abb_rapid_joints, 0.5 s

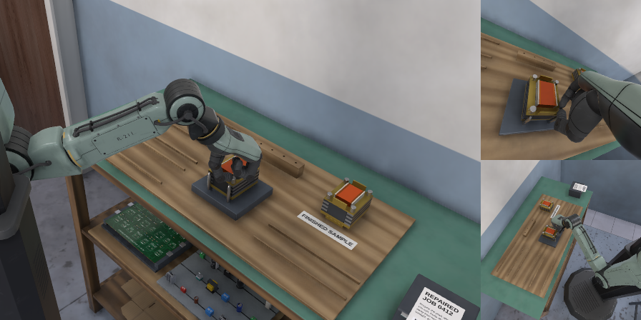R joints 85 1 113 3 -76 -5, 153 -490 93, 0 0 -100, 17 -99 0, 0, tips 20 43 129, 24 68 131, 8 54 76, -13 52 68. Torso joints 752. Base. Camera -632 -324 744, 79 -18 -59, -16 -98 9
MoveAbsJ [85.0,1.0,112.6,3.0,-76.4,-4.6], vmax, fine, tool0;
g_MoveTo 0.0;
Set_thumb [20.0,43.2,128.9];
Set_index [24.5,68.0,131.3];
Set_middle [8.5,54.1,76.2];
Set_ring [-13.4,51.8,67.5];
Set_torso [752.4];
Set_base [0.0,0.0,0.0];

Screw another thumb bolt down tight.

MoveAbsJ [83.7,0.6,112.8,-0.6,-76.1,0.8], vmax, fine, tool0;
g_MoveTo 0.3;
Set_thumb [24.6,58.7,120.5];
Set_index [27.6,52.7,121.8];
Set_middle [8.5,54.1,76.1];
Set_ring [-13.4,51.8,67.4];
